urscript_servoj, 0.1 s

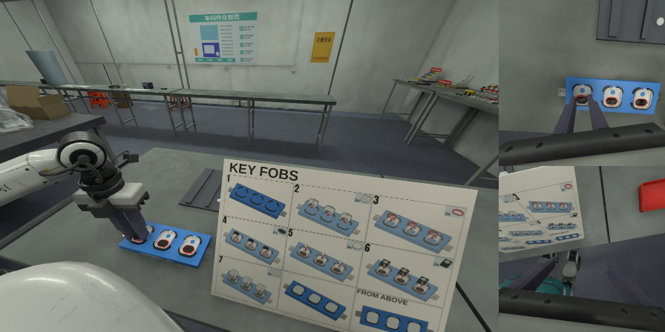R joints 130 51 -88 120 -50 106 -106, 300 -200 1072, 0 0 -100, 0 -100 0, 128. L joints 108 119 -99 136 -91 101 49, 211 448 854, 0 0 -100, 52 -86 0, 27. Torso joints 277. Base. Camera 145 47 1264, 70 44 -57, 53 -85 0
servoj([2.2758, 0.8976, -1.5286, 2.0864, -0.8753, 1.8428, -1.8436]) # right
rq_move(0) # right
servoj([1.8861, 2.0748, -1.7354, 2.3813, -1.5877, 1.7580, 0.8590]) # left
rq_move(201) # left
set_torso([0.277])
set_base([0.000, 0.000, 0.0000])

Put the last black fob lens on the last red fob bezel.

servoj([2.2755, 0.8985, -1.5286, 2.0875, -0.8756, 1.8422, -1.8435]) # right
servoj([1.8227, 2.0652, -1.6620, 2.3769, -1.5493, 1.7474, 0.8611]) # left
rq_move(191) # left
